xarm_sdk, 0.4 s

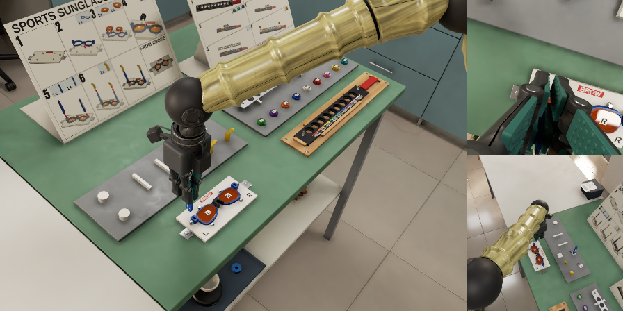R 762 -231 81, 1 1 -100, -22 -98 -1, 5. Camera 446 314 802, 27 -67 -70, -88 -46 10
arm.set_servo_cartesian([762.2, -231.4, 80.5, -179.6, -0.3, -12.7])
arm.set_gripper_position(35)

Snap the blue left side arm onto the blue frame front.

arm.set_servo_cartesian([748.1, -229.6, 76.2, -179.6, -0.3, -12.7])
arm.set_gripper_position(0)
